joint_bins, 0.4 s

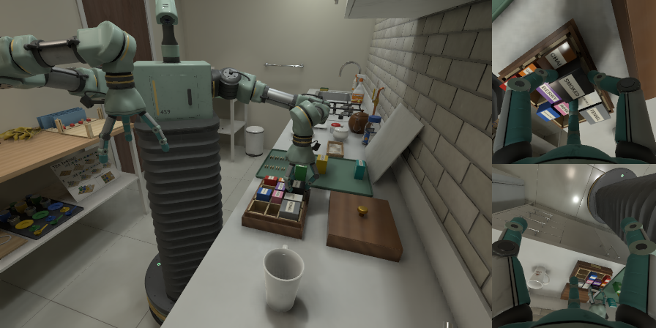R joints 108 33 -86 113 -112 119 86, 422 -121 283, 0 0 -100, -70 71 0, 142, tips 0 -82 146, 71 41 146, -71 41 146. L joints 55 65 -53 115 -145 125 56, 419 369 94, 0 1 -100, 56 83 1, 53, tips 0 32 146, 30 -19 146, -31 -19 146. Torso joints 461. Base. Camera 1082 -7 533, -86 25 -44, 27 96 1

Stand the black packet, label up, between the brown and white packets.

128 128 128 128 128 128 128 254 128 128 128 128 128 128 128 128 128 127 128 128 128 128 127 128 70 128 132 129 140 125 132 117 125 132 128 128 128 128
